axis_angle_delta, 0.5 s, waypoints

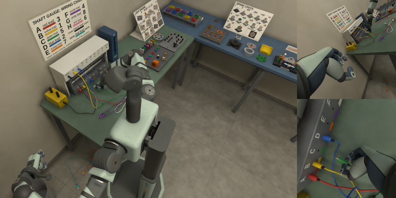R 556 -350 897, 66 56 -49, -12 -57 -81, 2, tips 14 28 90, 15 48 92, 5 38 53, -8 36 47. L 393 302 1100, 4 -41 -91, -67 67 -33, 14, tips 14 -21 90, 14 -58 92, 5 -37 62, -8 -34 56. Base. Camera -157 462 2106, 19 -59 -79, -91 -40 8

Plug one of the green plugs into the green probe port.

right position: 3.1 -0.2 -0.6; rotation: 0.48 -0.54 -0.69 1.0; gripper: 0.0; thumb: 0.2 1.5 -0.7; index: 0.3 -1.4 -0.8; middle: 0.0 0.0 0.0; ring: 0.0 0.0 0.0
left position: 0.0 0.0 0.0; rotation: -0.97 0.18 -0.16 0.1; gripper: 1.3; thumb: 0.0 0.0 0.0; index: 0.0 0.0 0.0; middle: 0.0 0.0 0.0; ring: 0.0 0.0 0.0
base: 0.0 0.0 0.0
